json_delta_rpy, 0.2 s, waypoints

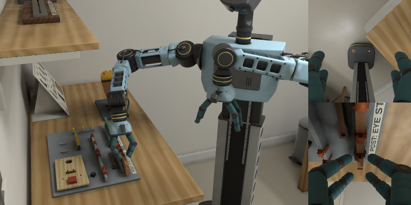R 478 -339 85, 27 25 -93, -71 70 -2, 24, tips 18 -20 131, 19 21 131, -19 18 131, -19 -18 131. L 473 28 311, 0 0 -100, 0 -100 0, 112, tips 19 66 131, 19 -66 131, -19 -66 131, -19 66 131. Base. Camera 1444 268 822, -82 -40 -41, -44 90 -1

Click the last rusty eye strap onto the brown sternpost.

{"right": {"position": {"x": 4.7, "y": -0.5, "z": 19.1}, "grip": 0.20, "thumb": {"thumb_x": 0.0, "thumb_y": -0.2, "thumb_z": -0.1}, "index": {"index_x": 0.0, "index_y": -1.3, "index_z": 0.2}, "middle": {"middle_x": 0.0, "middle_y": -0.1, "middle_z": 0.0}, "ring": {"ring_x": 0.0, "ring_y": -0.7, "ring_z": 0.0}}, "left": {"position": {"x": -0.2, "y": 0.2, "z": 0.0}}, "base": {"forward": -0.1, "left": 0.0, "turn_left": 0.0}}
